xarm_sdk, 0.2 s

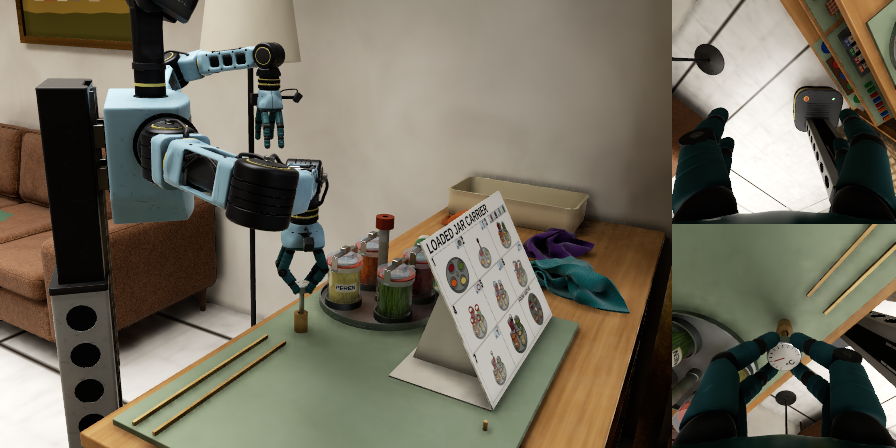R 315 -216 116, 0 1 -100, -99 11 0, 9, tips 20 -12 130, 19 14 130, -19 15 130, -19 -14 130. L 363 324 310, 0 0 -100, 0 -100 0, 112, tips 19 66 131, 19 -66 131, -19 -66 131, -19 66 131. Base. Camera 18 -1311 611, 30 90 -31, 95 -31 3
right.set_servo_cartesian([315.0, -216.4, 116.1, 179.9, 0.3, -96.6])
right.set_gripper_position(71)
right.move_thumb(19.7, -11.7, 129.7)
right.move_index(18.6, 13.8, 129.9)
right.move_middle(-18.6, 14.5, 130.3)
right.move_ring(-18.6, -14.1, 130.0)
left.set_servo_cartesian([363.2, 324.2, 309.5, 180.0, 0.1, 0.0])
left.set_gripper_position(850)
left.move_thumb(18.6, 66.1, 131.0)
left.move_index(18.6, -66.1, 131.0)
left.move_middle(-18.6, -66.1, 131.0)
left.move_ring(-18.6, 66.1, 131.0)
base.move(0.0, 0.0, 0.0)

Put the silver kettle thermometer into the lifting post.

right.set_servo_cartesian([336.2, -207.9, 169.8, 179.7, 0.2, -96.5])
right.set_gripper_position(0)
right.move_thumb(18.6, 2.9, 123.2)
right.move_index(18.6, -9.9, 117.3)
right.move_middle(-18.6, -10.8, 117.2)
right.move_ring(-18.6, 9.7, 117.3)
left.set_servo_cartesian([363.3, 324.3, 309.5, 179.9, 0.1, 0.0])
